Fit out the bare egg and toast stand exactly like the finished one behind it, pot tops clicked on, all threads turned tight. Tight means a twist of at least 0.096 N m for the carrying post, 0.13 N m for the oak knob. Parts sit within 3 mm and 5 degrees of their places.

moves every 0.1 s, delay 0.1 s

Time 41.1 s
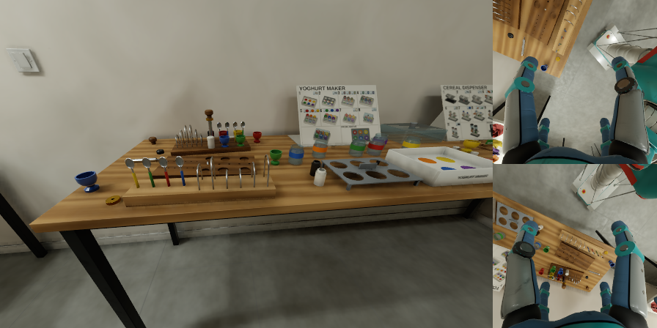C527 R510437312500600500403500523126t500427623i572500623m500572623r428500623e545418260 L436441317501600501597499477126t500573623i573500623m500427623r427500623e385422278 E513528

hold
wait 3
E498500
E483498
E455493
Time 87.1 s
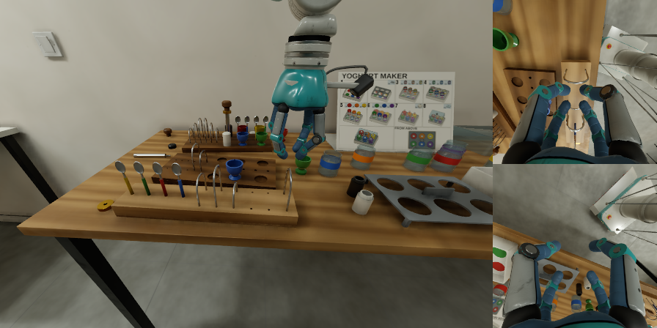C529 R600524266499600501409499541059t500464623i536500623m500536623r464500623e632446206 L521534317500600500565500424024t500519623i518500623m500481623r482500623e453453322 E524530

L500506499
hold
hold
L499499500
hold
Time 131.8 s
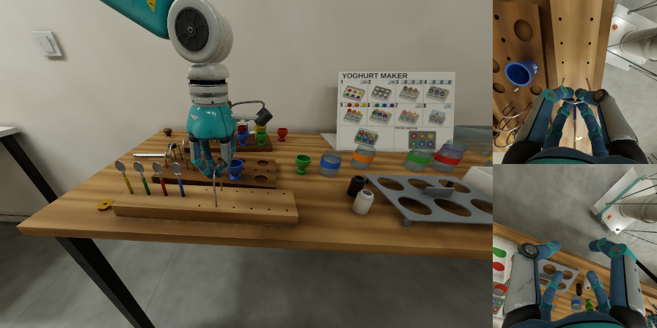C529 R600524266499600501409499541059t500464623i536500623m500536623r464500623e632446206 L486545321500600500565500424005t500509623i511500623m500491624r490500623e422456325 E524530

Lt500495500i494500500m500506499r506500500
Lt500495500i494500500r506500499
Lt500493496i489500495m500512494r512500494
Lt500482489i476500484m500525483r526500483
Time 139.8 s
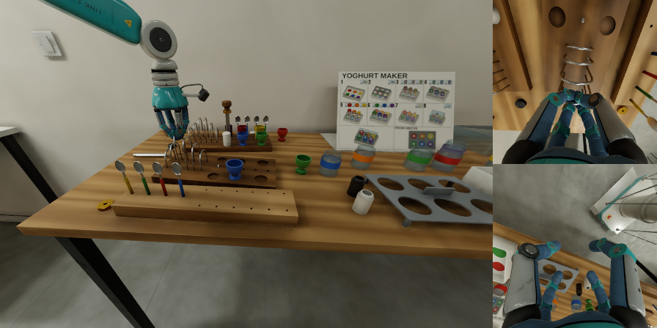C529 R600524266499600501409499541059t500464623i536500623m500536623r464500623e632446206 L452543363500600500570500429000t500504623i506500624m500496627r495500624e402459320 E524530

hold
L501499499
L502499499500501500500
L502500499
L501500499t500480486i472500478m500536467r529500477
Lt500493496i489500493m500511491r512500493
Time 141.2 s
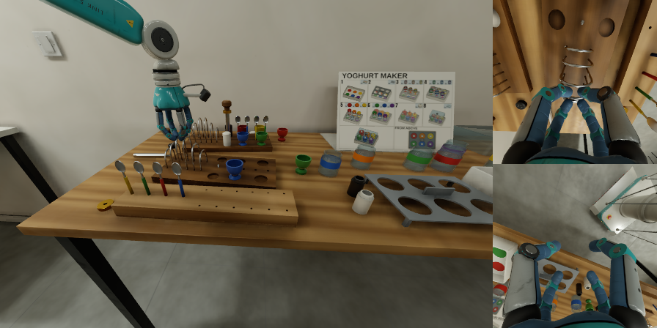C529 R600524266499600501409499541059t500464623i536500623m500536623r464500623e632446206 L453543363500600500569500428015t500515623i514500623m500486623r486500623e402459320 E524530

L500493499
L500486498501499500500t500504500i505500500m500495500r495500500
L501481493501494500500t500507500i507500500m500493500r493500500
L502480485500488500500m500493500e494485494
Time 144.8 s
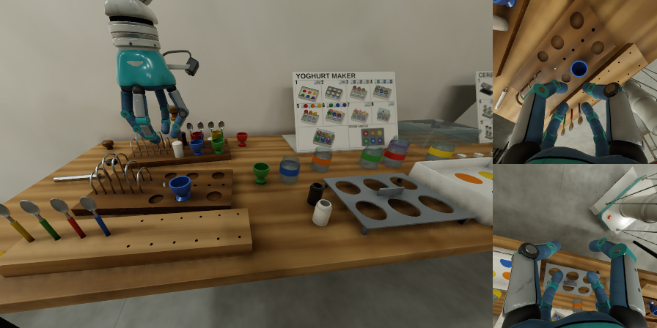C529 R600524266499600501409499541059t500464623i536500623m500536623r464500623e632446206 L461527326500600500600500507038t500526623i525500623m500475623r475500623e396446313 E524530

L537511516501485500500m500493500
L541512517501483500500
L543513518501482500500
L544513519501482499500
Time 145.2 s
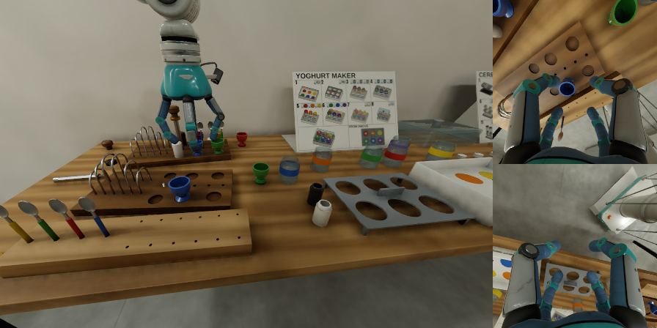C529 R600524266499600501409499541059t500464623i536500623m500536623r464500623e632446206 L476533332499600500596501528061t500537623i537500623m500463623r463500623e411449321 E524530

L544514518501482499500e546512510
L543515518501483499500
L542517517501483500500
L539519516500483500500
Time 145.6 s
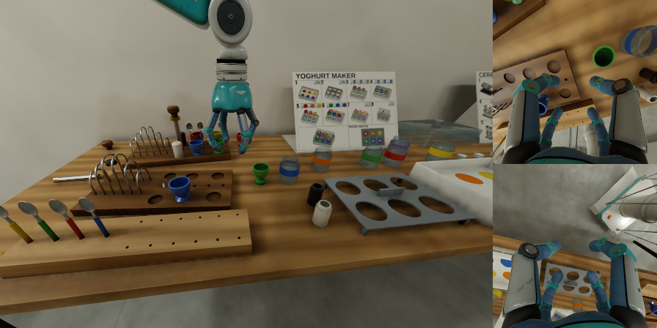C529 R600524266499600501409499541059t500464623i536500623m500536623r464500623e632446206 L496540340500600500585500552061t500537623i538500623m500463623r462500623e431455326 E524530

L531520513500485499500
L521520509501488499500
L510517504501493500500
L503512501501498500500
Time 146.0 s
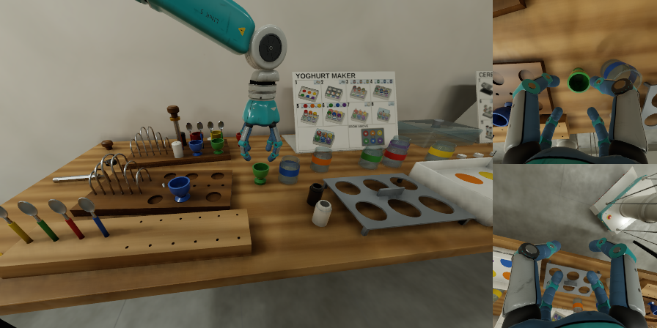C529 R600524266499600501409499541059t500464623i536500623m500536623r464500623e632446206 L509549346500600499571501570061t500537623i538500623m500463623r462500623e447464325 E524530

L500506500
hold
hold
hold
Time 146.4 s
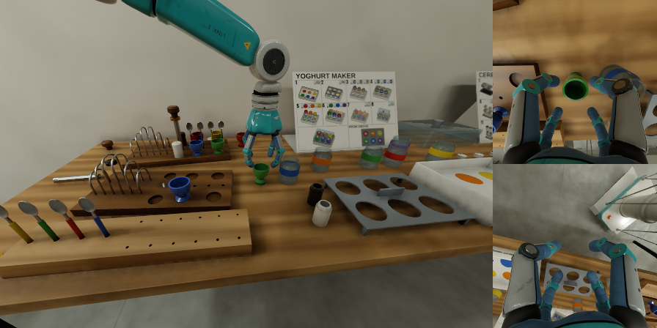C529 R600524266499600501409499541059t500464623i536500623m500536623r464500623e632446206 L510553347500600500570500572061t500537623i538500623m500463623r462500623e449467325 E524530

hold
hold
hold
L499498499
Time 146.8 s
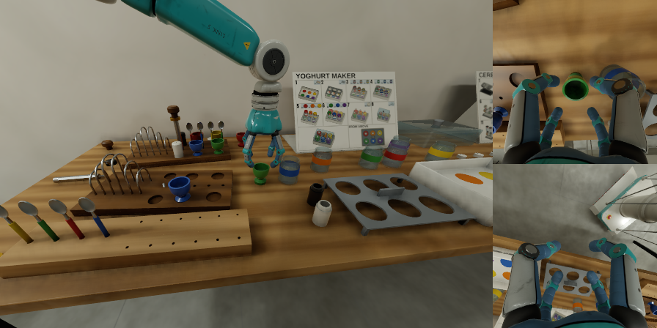C529 R600524266499600501409499541059t500464623i536500623m500536623r464500623e632446206 L510553347500600500570500571061t500537623i538500623m500463623r462500623e448467325 E524530

hold
hold
hold
L500502498
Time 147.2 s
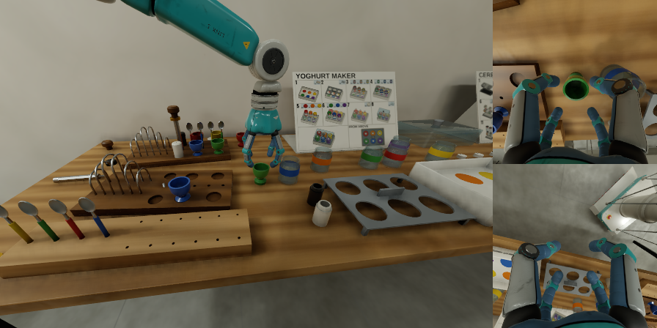C529 R600524266499600501409499541059t500464623i536500623m500536623r464500623e632446206 L510553347500600500570500571061t500537623i538500623m500463623r462500623e448467325 E524530

L501506498
L501512499
L500515499t500496500i496500500m500504500r504500500
L499513499i494500499m500506499r506500499
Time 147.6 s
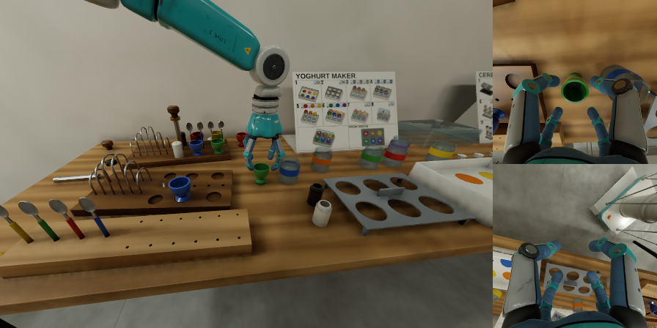C529 R600524266499600501409499541059t500464623i536500623m500536623r464500623e632446206 L511556346500600500570500571061t500537623i538500623m500463623r462500623e449469325 E524530

L500508499t500498500i497500500m500503500r503500500
L500503499t500495499i493500498m500507498r507500498
Lt500499500i500500501m500499500r500500501
hold
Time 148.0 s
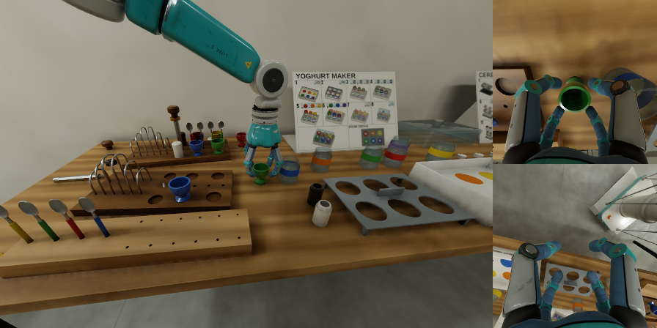C529 R600524266499600501409499541059t500464623i536500623m500536623r464500623e632446206 L511560346500600500570500571053t500534623i533500623m500467623r467500623e450472325 E524530

Lt500494501i494500501m500506501r506500501
Lt500499500i497500499m500502500r503500499
Lt500493499i489500497m500511498r511500497
Lt500495500i495500500m500505500r505500500
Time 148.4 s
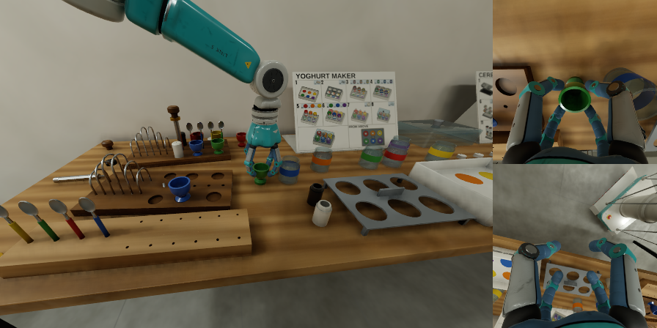C529 R600524266499600501409499541059t500464623i536500623m500536623r464500623e632446206 L511560346500600500570500571044t500529623i529500623m500472622r472500622e450472325 E524530

Li501500501r499500501
Lt500497499i495500499m500505499r505500499
Lt500491496i484500494m500514494r515500494
Lt500485493i476500489m500523489r523500489
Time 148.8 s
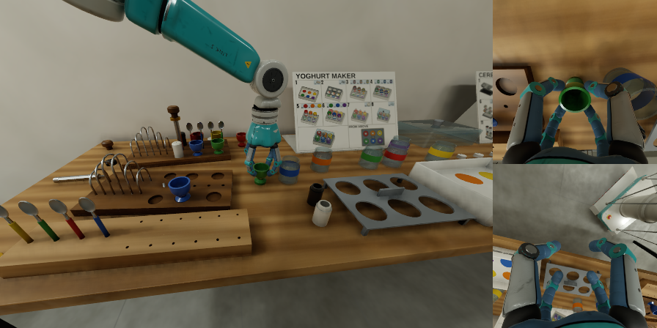C529 R600524266499600501409499541059t500464623i536500623m500536623r464500623e632446206 L511560346500600500570500571042t500528624i528500623m500473623r472500623e450472325 E524530

Li478500490m500521490r522500490
Lr521500491
Lm500520491
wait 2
L499492500
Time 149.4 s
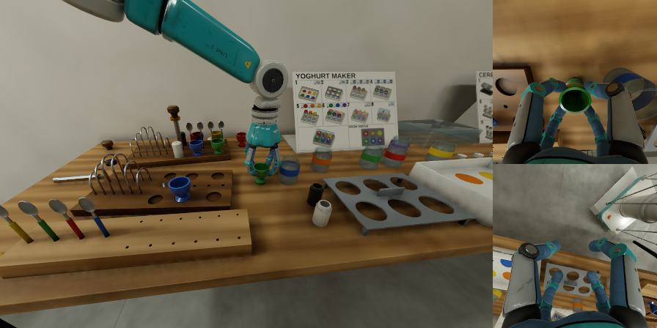C529 R600524266499600501409499541059t500464623i536500623m500536623r464500623e632446206 L511560346500600500570500571039t500527623i526500622m500474622r474500622e450472325 E524530

L498486499
L492480493
L482478486
L470479479
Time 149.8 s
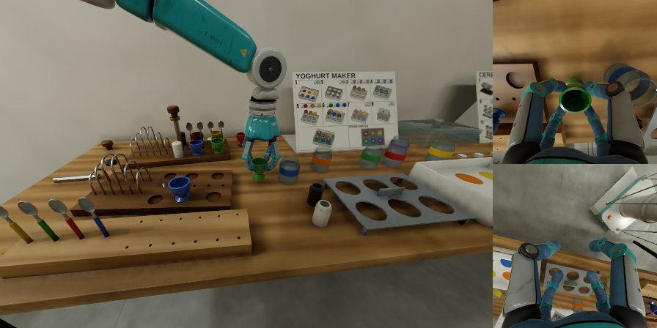C529 R600524266499600501409499541059t500464623i536500623m500536623r464500623e632446206 L508554344500600500570500571039t500527623i526500622m500474622r474500622e447468326 E524530

L461483473
L457487470e460477498
L457492469e463481496
L463499472e469490496
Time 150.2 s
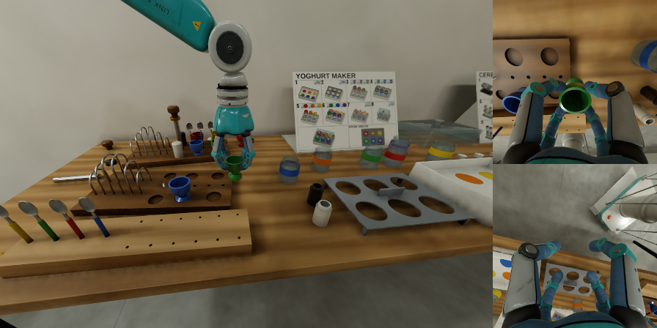C529 R600524266499600501409499541059t500464623i536500623m500536623r464500623e632446206 L492548333500600500570500571039t500527623i526500622m500474622r474500622e432458326 E524530

L471506479e478498497
L482511488e490504499
L493511495
L499506498
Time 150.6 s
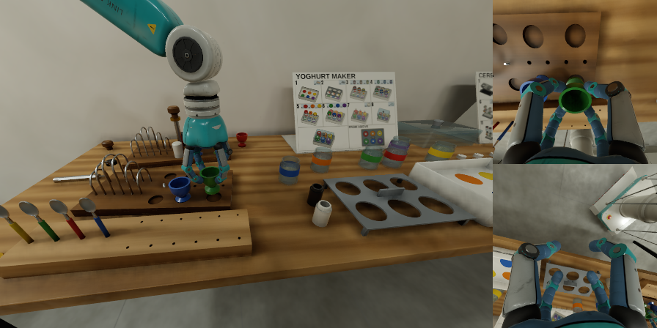C529 R600524266499600501409499541059t500464623i536500623m500536623r464500623e632446206 L481552326500600500570500571039t500527623i526500622m500474622r474500622e421456325 E524530

hold
hold
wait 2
L500500499
L501501499
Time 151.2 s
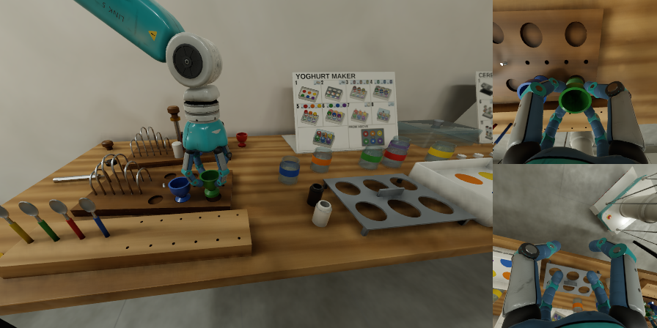C529 R600524266499600501409499541059t500464623i536500623m500536623r464500623e632446206 L481553326500600500570500571039t500527623i526500622m500474622r474500622e422457325 E524530

L501502499
L501502499500499499500
L500501499
L500501499
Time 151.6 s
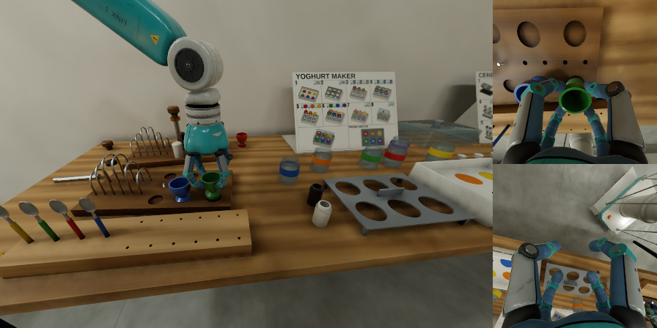C529 R600524266499600501409499541059t500464623i536500623m500536623r464500623e632446206 L481554326500600500570500572039t500527623i526500622m500474622r474500622e422458325 E524530

L500502499
L500502499
L500502500
L500503500
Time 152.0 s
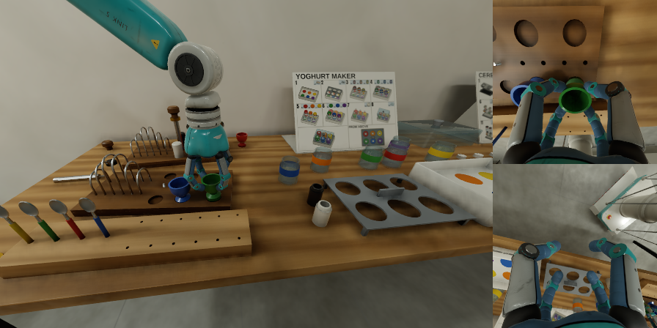C529 R600524266499600501409499541059t500464623i536500623m500536623r464500623e632446206 L482556325501600500569500572039t500527623i526500622m500474622r474500622e422459325 E524530

L499503499
L499502499
L500501499
hold
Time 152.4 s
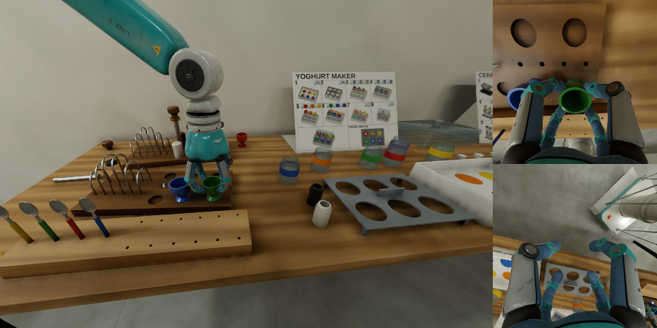C529 R600524266499600501409499541059t500464623i536500623m500536623r464500623e632446206 L481557326501600500569500572039t500527623i526500622m500474622r474500622e423460326 E524530

L500498499
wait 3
L499499500
hold
Lt500490496i484499493m500515494r516499494
Lt500496499i494500499m500505499r506500499
Lt500501500i501500500m500499500r499500500
Lt500502500i502500500m500498500r498500500
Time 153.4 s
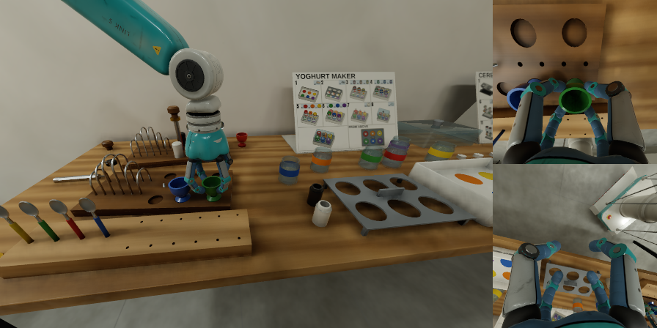C529 R600524266499600501409499541059t500464623i536500623m500536623r464500623e632446206 L482557326501600500569500572041t500528623i527500623m500473622r473500623e423460326 E524530

Lt500503500i503500500m500497500r497500500
Lt500504500i504500500m500496500r496500500
L500499499t500507500i507500500m500493500r493500500
hold
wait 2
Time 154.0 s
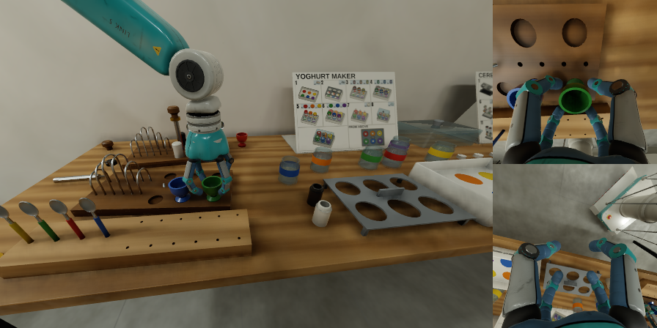C529 R600524266499600501409499541059t500464623i536500623m500536623r464500623e632446206 L481557326501600500569500572055t500535623i534500623m500467622r466500623e423460326 E524530

Lm500498500
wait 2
L500493499
L500486499t500496500i497500500m500503500r503500500
L502482499i496500500m500504500r504500500
